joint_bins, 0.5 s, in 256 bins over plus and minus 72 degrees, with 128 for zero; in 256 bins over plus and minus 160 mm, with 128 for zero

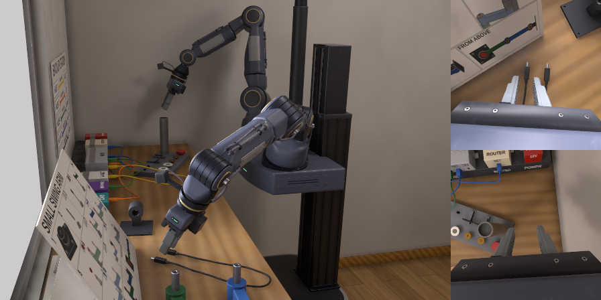R joints 30 -2 14 118 -18 35 -7, 416 -339 200, 44 -1 -90, -2 -100 0, 40. L joints 58 60 31 32 -13 75 -85, 529 631 51, 37 -29 -88, -61 -79 0, 25. Torso joints 430. Base. Camera 646 1603 548, -24 -93 -27, -97 24 1

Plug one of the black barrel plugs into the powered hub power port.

128 128 128 128 128 128 128 93 127 130 127 129 128 124 128 58 128 128 128 128
